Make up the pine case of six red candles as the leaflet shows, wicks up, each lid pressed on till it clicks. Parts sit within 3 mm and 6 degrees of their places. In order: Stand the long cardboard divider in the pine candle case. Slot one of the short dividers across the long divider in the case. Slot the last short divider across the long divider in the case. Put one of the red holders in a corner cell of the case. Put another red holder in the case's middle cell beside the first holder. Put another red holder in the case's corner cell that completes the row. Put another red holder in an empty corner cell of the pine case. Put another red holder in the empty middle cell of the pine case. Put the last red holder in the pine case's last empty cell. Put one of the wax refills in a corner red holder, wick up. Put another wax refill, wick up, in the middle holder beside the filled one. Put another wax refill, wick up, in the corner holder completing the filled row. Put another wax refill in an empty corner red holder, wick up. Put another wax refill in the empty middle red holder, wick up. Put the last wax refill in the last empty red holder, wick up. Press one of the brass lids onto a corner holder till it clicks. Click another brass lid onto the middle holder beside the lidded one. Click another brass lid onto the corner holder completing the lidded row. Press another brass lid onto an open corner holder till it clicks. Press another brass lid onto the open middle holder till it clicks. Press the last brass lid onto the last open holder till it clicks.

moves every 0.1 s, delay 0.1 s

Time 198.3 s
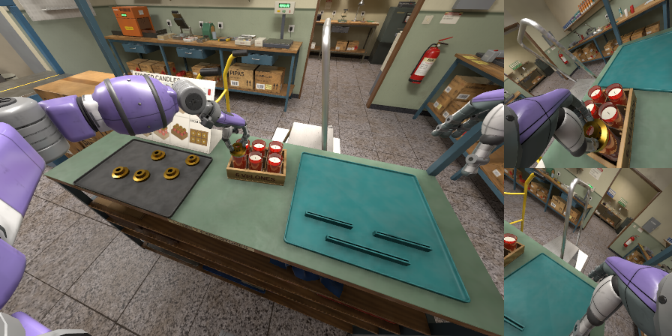C545 R594548311500600500533500595096t515488623i521606624m504606625r487607622e621521223 L487590365507600502419507442028t515477624i524433626m506433625r490457556e407536304

L499506499503500494500
L501505500
L501504501
L502503502499500501500
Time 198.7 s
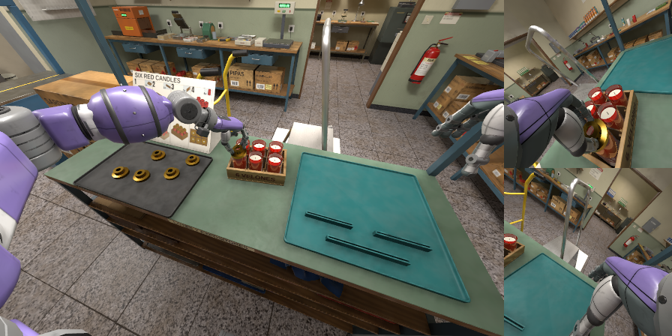C545 R594548311500600500533500594096t515488623i521606624m504606625r487607622e621521223 L487592365514599506419515443028t515477624i524433626m506433625r490457556e404538301

L503503502498500503500
L503502502497500505500
L502503502495500507500
L502504501494500508500
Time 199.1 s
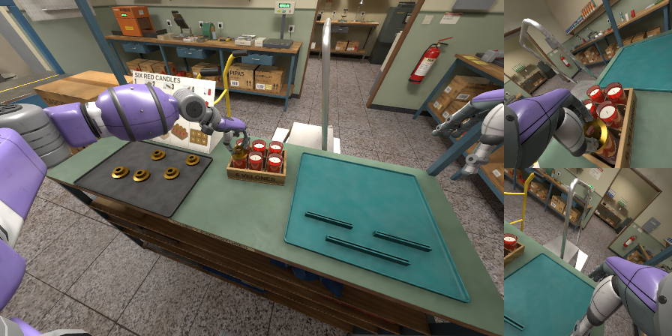C545 R594548311500600500533500594096t515488623i521606624m504606625r487607622e621521223 L488593366507600501419506442028t515477624i524433626m506433625r490457556e408538304

L501506501
L501508500499500502500
L499511499
L499514500
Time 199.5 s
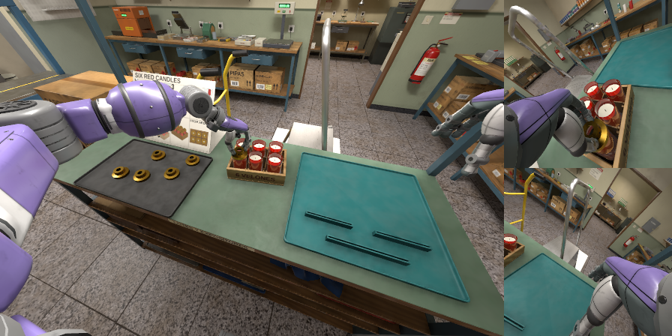C545 R594548311500600500533500595096t515488623i521606624m504606625r487607622e621521223 L488594366503600498419501442028t515477624i524433626m506434625r490457556e411538306

L499514500
L499513499
L499505499
L499497500
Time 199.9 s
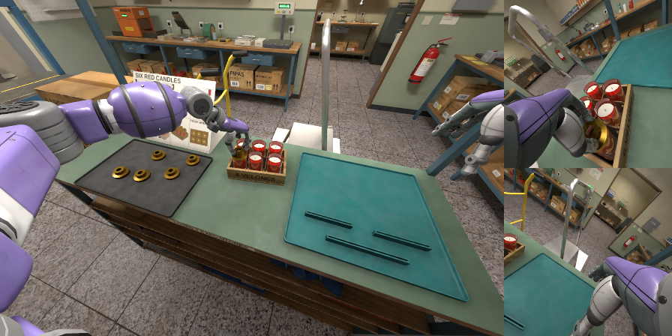C545 R594549311500600500533500595096t515488623i521606624m504606625r487607622e621521224 L488595366503600498419501442028t515477624i524434626m506434625r490457556e411538307

L499490500
L500485500
L500487499
L500493500
